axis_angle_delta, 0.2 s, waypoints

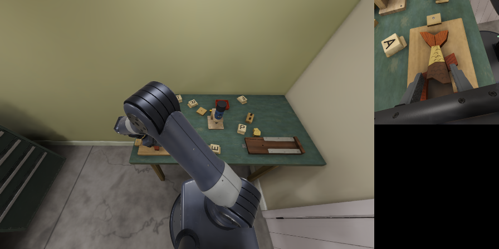R 363 273 42, 9 -66 -75, -99 -13 0, 53. Base. Camera 14 154 673, 58 -1 -81, -1 -100 0

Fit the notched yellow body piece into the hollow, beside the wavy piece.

position: 0.1 -0.6 1.7; rotation: -0.46 0.05 0.89 0.5; gripper: 5.6
base: 0.0 0.0 0.0
